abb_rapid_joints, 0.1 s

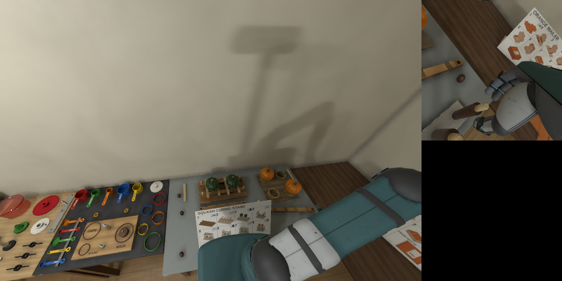R joints 73 52 115 -15 0, 217 -468 183, -4 13 -99, 29 -95 -14, 42, tips 15 18 124, 24 75 126, 6 75 125. Torso joints 936. Base. Camera 22 167 1033, 73 -6 -68, -8 -100 0
MoveAbsJ [73.2,51.7,114.6,-15.3,0.0], vmax, fine, tool0;
g_MoveTo 41.8;
Set_thumb [15.3,18.3,124.4];
Set_index [23.7,75.0,125.6];
Set_middle [6.2,75.3,125.2];
Set_torso [935.7];
Set_base [0.0,0.0,0.0];

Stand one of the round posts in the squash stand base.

MoveAbsJ [73.1,56.3,112.3,-17.8,0.1], vmax, fine, tool0;
g_MoveTo 42.1;
Set_thumb [15.5,18.1,124.4];
Set_index [23.6,75.2,125.7];
Set_middle [6.1,74.8,125.3];
